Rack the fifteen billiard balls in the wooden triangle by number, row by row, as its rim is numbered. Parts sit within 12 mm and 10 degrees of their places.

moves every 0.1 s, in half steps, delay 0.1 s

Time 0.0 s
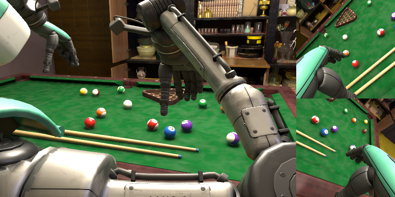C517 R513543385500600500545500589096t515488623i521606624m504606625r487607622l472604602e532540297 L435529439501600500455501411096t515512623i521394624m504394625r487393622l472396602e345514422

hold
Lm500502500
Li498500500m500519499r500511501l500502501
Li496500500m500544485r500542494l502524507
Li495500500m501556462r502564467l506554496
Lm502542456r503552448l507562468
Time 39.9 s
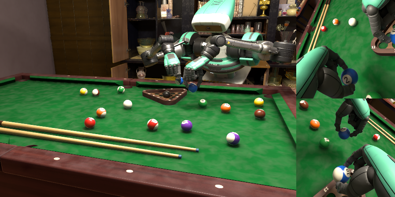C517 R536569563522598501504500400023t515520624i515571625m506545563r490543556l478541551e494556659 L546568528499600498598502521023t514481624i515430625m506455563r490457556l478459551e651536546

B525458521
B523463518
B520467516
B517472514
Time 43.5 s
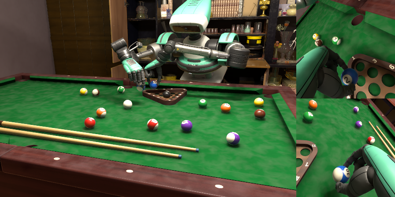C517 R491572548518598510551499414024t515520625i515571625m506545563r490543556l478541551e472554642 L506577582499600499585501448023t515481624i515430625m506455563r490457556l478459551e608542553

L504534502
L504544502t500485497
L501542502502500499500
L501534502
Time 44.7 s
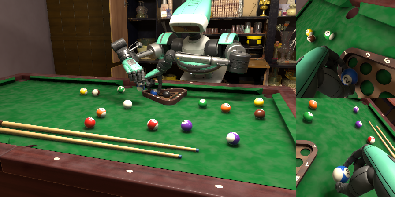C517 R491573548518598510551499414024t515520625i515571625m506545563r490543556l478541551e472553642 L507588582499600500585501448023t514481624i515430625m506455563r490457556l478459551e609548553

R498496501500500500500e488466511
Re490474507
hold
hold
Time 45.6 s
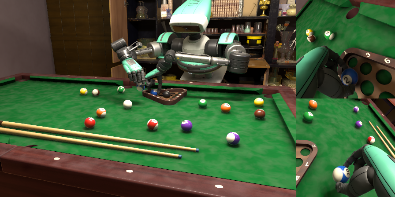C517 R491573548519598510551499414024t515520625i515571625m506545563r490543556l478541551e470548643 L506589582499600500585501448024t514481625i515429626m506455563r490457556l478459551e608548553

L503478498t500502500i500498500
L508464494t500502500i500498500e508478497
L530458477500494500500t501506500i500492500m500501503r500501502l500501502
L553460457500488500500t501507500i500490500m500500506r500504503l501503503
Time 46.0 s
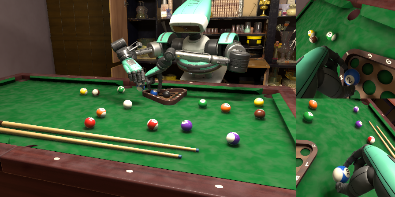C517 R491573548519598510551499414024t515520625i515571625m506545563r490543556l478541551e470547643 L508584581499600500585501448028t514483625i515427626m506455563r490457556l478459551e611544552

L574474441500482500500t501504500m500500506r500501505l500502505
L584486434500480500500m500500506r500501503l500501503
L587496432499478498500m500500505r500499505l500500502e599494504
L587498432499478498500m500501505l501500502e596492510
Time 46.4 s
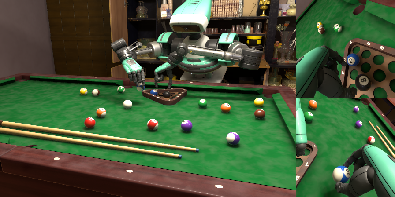C517 R491573548519598510551499414024t515520625i515571625m506545563r490543556l478541551e470548643 L523579568498600500592501460037t515488625i515418626m506456570r490459561l478461556e630544551

L586498430500478500500e592494515
L586500430502478499500r500500502
L586498430502478499500l500500502
L586496430499478498500
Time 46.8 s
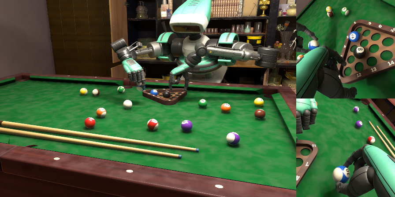C517 R491573548519598510551499414024t515520625i515571625m506545563r490543556l478541551e470548643 L541579553499600500597501475036t515488625i515418626m506457574r490459564l479461557e649543556

R501496502 L587498432499478498500r500501501
R502498503 L586498430500478500500
R514500514500496500500 L586500430500478500500r500501501e561490536
R530502530500490500500 L588498429499478498500
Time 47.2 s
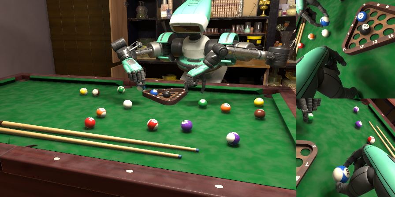C517 R492573549519598510551499414024t515520625i515571625m506545563r490543556l478541551e469548644 L562579537499600499600501493036t515488625i515418626m506457574r490460566l478461559e664543563

R549504549500484500500 L587496432499478498500
R564508563500480500500 L586500430500478500500
R571510570500476500500 L586500430500478500500
R573508574500476500500e483512536 L586500430499478498500
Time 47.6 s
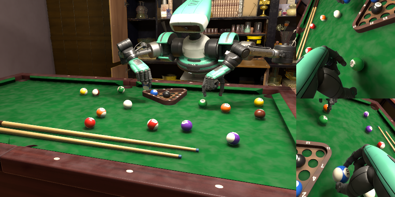C517 R504575562516598512563499422024t515520625i515571625m506545563r490543556l478541551e466552652 L580579522499600499600501510036t515488625i515418626m506457574r490460566l478461559e673541570

R576506574502476499500e486508533 L586498430499478498500
R576508574502476499500e490510528 L586498430500478500500
R576508574502474499500e492512524 L586498430500478500500
R575508573502476499500 L584500432499478498500
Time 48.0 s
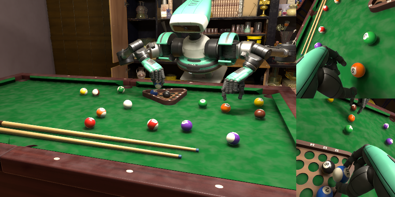C517 R518576575514598515574499432024t515520625i515571625m506545563r490543556l478541551e463554658 L596579509499600499597501524036t515488625i515418626m506457574r490460566l478461559e677541574

R569508567502478499500 L578502436499480498500
R559506559502480499500 L569506444499482498500
R548504547502484499500 L551514461500486500500
R535502534500488500500 L534518475500490500500
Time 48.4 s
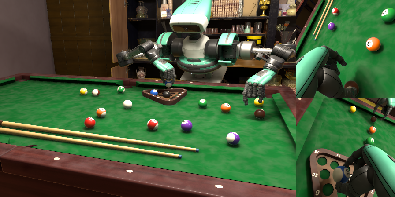C517 R531578589512598517583500445024t515520625i515571625m506545563r490543556l478541551e463557660 L612580496499600499593501537036t515488625i515418626m506457574r490460566l478461559e677541575

R519502518 L518512488499494498500
hold
hold
L498500501
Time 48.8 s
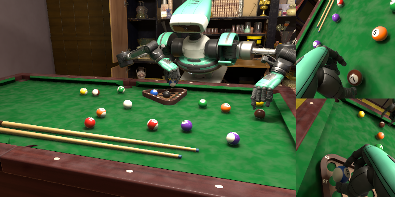C517 R535579592511598517585500448024t515520625i515571625m506545563r490543556l478541551e463557660 L615582494500600499592501540036t515488625i515418626m506457574r490460566l478461559e678541575

Lt500498500i500502500
R500506500 L498512501t500495500i500504500
R498516501 L498522501
R498524501502500499500 L498528501t500496500i500505500
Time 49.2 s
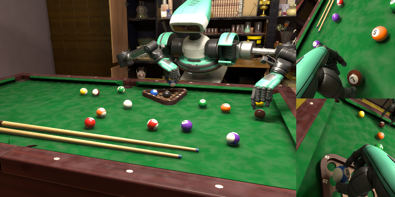C517 R535580592511598518585500448024t515520625i515571625m506545563r490543556l478541551e463558661 L615584494500600499592501540031t515485625i515421626m506457574r490460566l478461559e678541575

R500528500e498506508 L498526501499500503500t500496500i500506500
R500528500 L500520500t500496500i500506500
R498526501 L500514500t500496500i500507500
R501522502 Lt500496500i500507500
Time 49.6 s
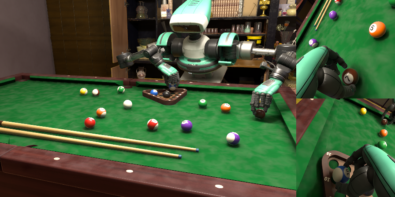C517 R535586592512598518585500448024t515520625i515571625m506545563r490543556l478541551e463559662 L614589494499600498592502540025t515481625i515427626m506457574r490460566l478461559e678542575

R501516502 Lt500499500i500503500
R500512500 Lt501493499i501507498m500500499r500500499
R500508500 Lt501487498i502512497m500500497r500500497l501499498
R500504500 Lt501484497i502515496
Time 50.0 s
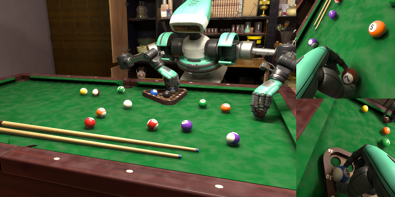C517 R535589592512598518585499448024t515520625i515571625m506545563r490543556l478541551e463561663 L614589494499600498592502540023t515481625i515429626m506457574r490460566l478461559e678542575

Lm500500497r500500497l501499497
Lt501484497i502515497m500500497r500500497
Lm500500497r500500497l500500498
Rt501511498i501488497 L500498500m500500497r500500497l500500498
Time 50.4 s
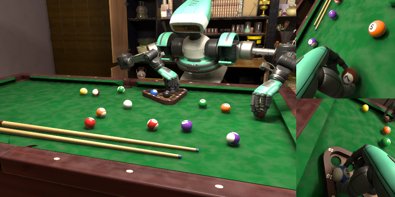C517 R535590592512598518585499448024t515520625i515571625m506545563r490543556l478541551e463561663 L614589494499600498592502540022t515480625i515429626m506457569r490460561l479460556e678542575

R502500499t500504499i500496499 L500480500
R501500497t500499500i500501500 L495458503500502500500m500500497r500499497l500499498
Rt500499500i500502500 L478436514500508500500
R498492501t500498500i500502500 L460430529500516500500m500500497l500499498
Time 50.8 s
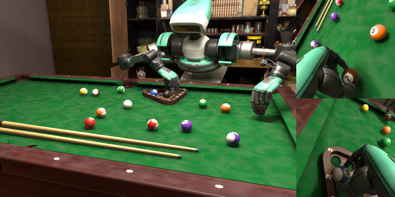C517 R535590592512598518585500448026t515518625i515573625m506545563r490543556l478541551e463561663 L612582495499600499593502538022t515480625i516430626m506457566r490459558l479459553e677541575

R498478501t500498500i500502500 L439446546499520498500r499499498l500499498
R491464501500502500500t500495500i500506500m500500502r500499501l500499501 L424470556500522500500
R462456501498508501500t500494500i500508500m500499506r500499502l501498503 L414488562502524499500m500499498
R428458500498516504500m500498507r500498506l501498505 L414496562502524499500r500498499e482496481
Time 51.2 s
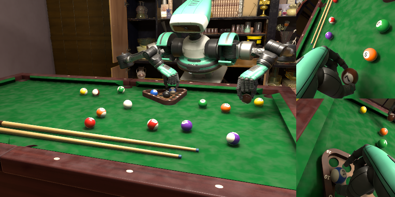C517 R531584592512598517584500446033t515514625i515578625m506544565r490542557l478540552e462559664 L598575506499600499597501523023t515480625i516430626m507456564r490458556l478458551e675541572

R402470501498524504500m500499507r500499504 L412498563500524500500
R390486501498528504500m500500506e481476565 L415496564500524500500
R386496502497530507500r500498503l500501503 L414500565501526502500
R385498500497530507500r500498503l500500504 L414498562501524502500
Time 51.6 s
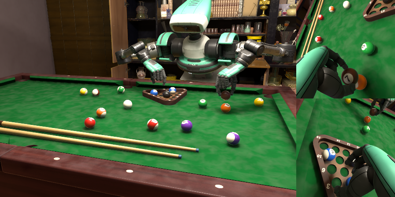C517 R509580592511598513572501431037t515511625i515581625m506543573r490540561l479539556e459554676 L579574519500600499600501505023t515480625i516430626m506456563r490457556l478458551e670541567

R385498500497528507500m500500501r500499503 L414498562500524500500
R386500502497528507500r500500502 L414498562500524500500
R386500502496530508500t500501500 L414500562500524500500t502484496m500499500e450500468
R387500501496530508500r500501501 L415500564500524500500e446498469
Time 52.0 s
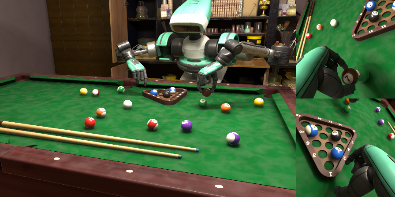C517 R485580591509599509556502417037t515511625i515582625m506543574r490539565l478539559e458552686 L561575532500600499599500488023t515480624i516429626m506456563r490457556l478458551e660542561

R387498501497528507500r500501501 L417498563500524500500e438500469
R387498501497528507500r500501501 L416498561501524502500e432502471
R387498501496530508500 L416500561501524502500e427502474
R387498501496530508500 L414498562500524500500e424502476
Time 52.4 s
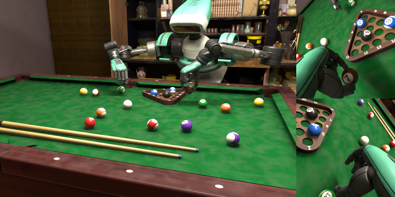C517 R461580591506600505537502407036t515512625i515582625m506543574r490540566l478539559e458550691 L543575545499600499596500470023t515480624i515429626m506455563r490457556l478458551e646542554

R387500501497530507500 L415500564500524500500e417502481
R389502500496528505500 L416502561500522500500e415502485
R396500500496526508500 L424502556501520502500e422500492
R411506500497524507500 L436506548501518502500e432504495
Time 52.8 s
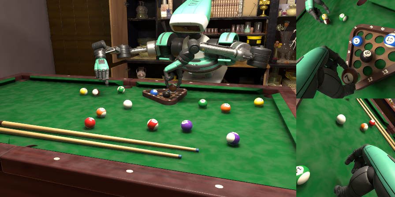C517 R435580591502600501515500401036t515512625i515582625m506543574r490540566l478539559e458549690 L524575559500600500589500454023t515480624i515429626m506455563r490457556l478458551e628542551

R432510500499520506500 L454512536499516503500e448506498
R455518501498514504500 L470520523498512501500
R478510500498508504500 L485512510
hold
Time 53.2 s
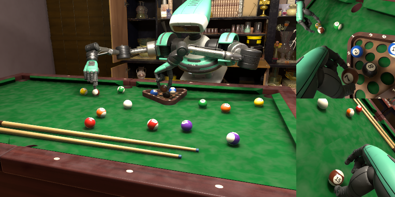C517 R427583591501600500506500400036t515512625i515582625m506543574r490540566l478539559e458550689 L518578563500600499585500448023t515480624i515429626m506455563r490457556l478458551e620544551

R502498499 L501498502
hold
hold
hold
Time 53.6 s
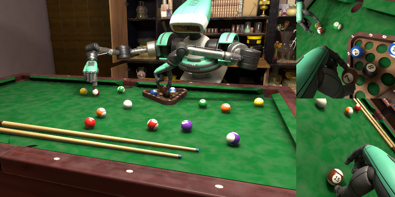C517 R427583590500600500506500400036t515512625i515582625m506543574r490540566l478539559e458550689 L518579563499600499585500448023t515480624i515429626m506455563r490457556l478458551e620544551

R503510501t500505500i500495500 L503506501
R504520502 L503514501
R502526503i500495500 L500522500
R501524502499500498500t500504500i500495500 L500524500501500502500
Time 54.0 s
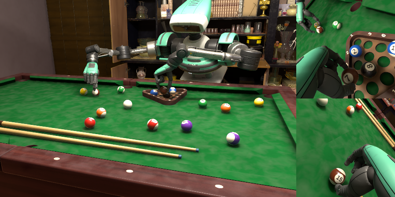C517 R427586591500600500506500400029t515516625i515577625m506543574r490540566l478539559e458551689 L519581563499600499585500448023t515480624i515429626m506455563r490457556l478458551e621545551

R501520502t500504500i500495500 L500526500
R501514502t500504500i500495500 L502524499
R500506500t500504500i500495500 L501520502
Rt500501500i500495500 L501514502
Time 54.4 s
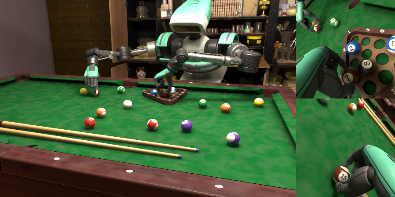C517 R427589591501600499506499400024t515519625i515572626m506543574r490540566l478539559e458552690 L519587563499600500585501448023t515480624i515429626m506455563r490457556l478458551e621548551

Rt500504499i501495499 L500510500
Rt500510498i501491498m500500497r500500497l501500498 L500508500
Rt501516497i502487497 L500504500
Rt501515497m500500497r500500497l501500497
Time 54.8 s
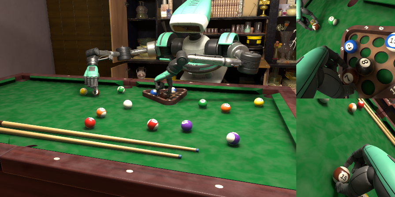C517 R427590591501600499506499400022t515520624i515571625m506544572r490540564l479539558e458552690 L519589563499600499585501448023t515480624i515429626m506455563r490457556l478458551e621549551

Rt501515497i502486497m500500497r500500497l501500497
Rm500500497
R500498500m500500497r500500497l500500498 L500500500t502489498i501512497
R501484502m500500497r500500497l500500498 Lt500496499i500504499
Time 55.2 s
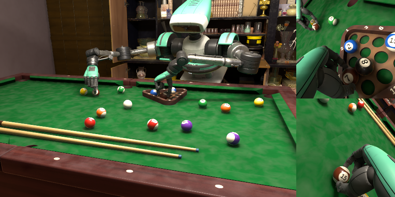C517 R427589591501600499506499400021t515521624i515571625m506544568r490540561l479539555e458552690 L519589563499600499585501448023t516480624i515429626m506455563r490457556l478458551e621549551

R503464501500498500500 L500500500t500501500i500499500
R516442502500494500500m500500497r500501497l500501498 Lt499501500i500499500
R534434501500490500500e498478501 L501494502t500502500i501498500
R559446502500486500500e498482508 L502480499t500502500i501498500
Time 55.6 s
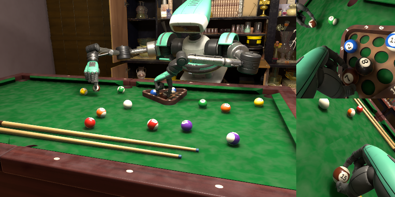C517 R431580591501600499510499400021t515521624i515571625m507544565r490541557l479540553e458549690 L518589563499600499585501448026t516482624i515427626m506455563r490457556l478458551e621548551

R576462502500482500500m500501498r500501499l500501499e500488514 L502464492t500505500i500493500m500501502r500501501l500501501
R588482501500482500500e500496514 L506460469501490502500t500507500i500491500m500501505r500501502l500500503
R590488502500482500500e501496516 L511460445502478503500t499505500m500501506r500502506l500501504
R594496504502480499500t502515497m500501499r499501499l500501499 L517474428504470507500i499496499m500500506r500501504l501503504
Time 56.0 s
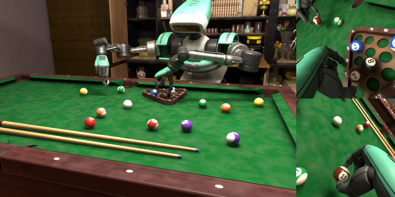C517 R450575591500600500524499403022t515521624i516571625m507545563r490541557l478541552e458547693 L520580555497600501590503457036t515488624i516418626m506456568r490459560l478459554e623546551

R593498503502480499500 L516484424503466508500m500500506r500501507l501502505e536492500
R592500501500482500500 L517494421503462508500i499500500m500500505r500501505e537494502
R590498502499482498500 L516496420503462508500e533498502
R593496503499480498500 L517500421503462508500m500500502l500500502e528502503
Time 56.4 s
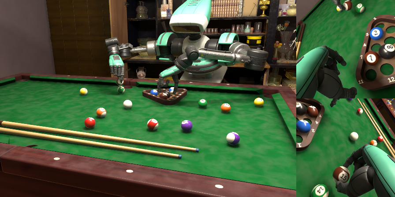C517 R467575592500600500535500406022t516521624i515571625m506545562r490542556l478542551e458548694 L523579540492600502597509479037t515489624i515418625m506456573r490460565l479461558e630545551

R593498503500480500500 L517500421504464507500r500500501e524502503
R593498503500480500500 L517500421506464508500e521500503
R593498503502482499500 L517498421504462509500
R592500501501482497500 L517500421503462508500
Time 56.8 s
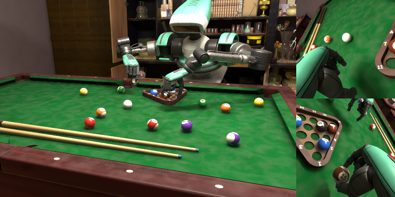C517 R487575593500600500548500412022t516521624i515571625m506545562r490542556l478542551e458549692 L526579524485599503599515506037t515489624i515418626m506456574r490460566l478461560e635545552

R592498501499480498500 L515498422503462508500
R592498501500480500500e499504467 L515500422503462508500
R593498503500482500500e500502461 L517498421503462508500
R593498503500482500500e500504457 L517498421503464508500
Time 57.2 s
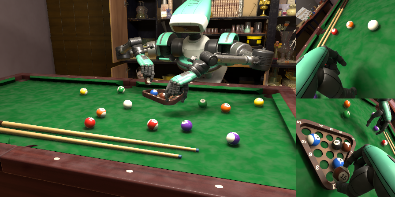C517 R506575593500600500560500420022t516521624i515571625m506545562r490542556l478542551e458550685 L529579507479598501592519533037t515489624i515418626m506456574r490460566l478461560e636545552

R592500504502480499500 L517502421503464508500
R590498502502480499500 L515500422503462508500
R593498503499482498500 L515498422503462508500
R592500504499482498500 L516498424502462506500
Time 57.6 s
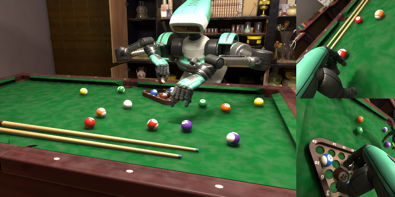C517 R525575594501600501570500429022t516521624i515571625m506545562r490542556l478542551e459552673 L532579490474597497579523557037t515489624i515418626m506456574r490460566l478461560e634545552

R589500503500482500500 L515500422502462506500
R578504501500484500500 L515502422503462508500e474492498
R566506502499486498500 L516504427503464508500
R547512502499490498500 L513510443502470506500
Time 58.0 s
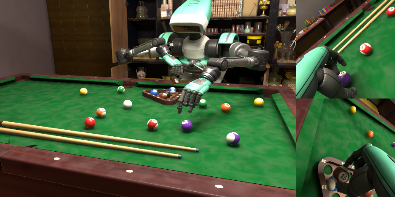C517 R542576594501600501578500438022t516521624i515571625m506545562r490542556l478542551e462553661 L536580474470595493560524576037t515489624i515418626m506456574r490460566l478461560e629544551

R531516503500492500500 L508518461501478504500
R514512500 L503514479499486503500
hold
hold
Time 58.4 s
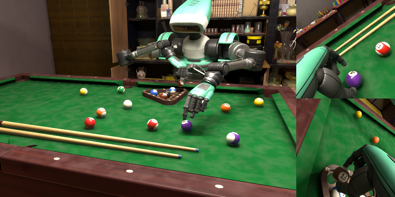C517 R546579594501600501580500441022t516521624i515571625m506545562r490542556l478542551e464555658 L537582468469595490551525582037t515489624i515418626m506456574r490460566l478461560e626545551

L501498502
hold
hold
hold
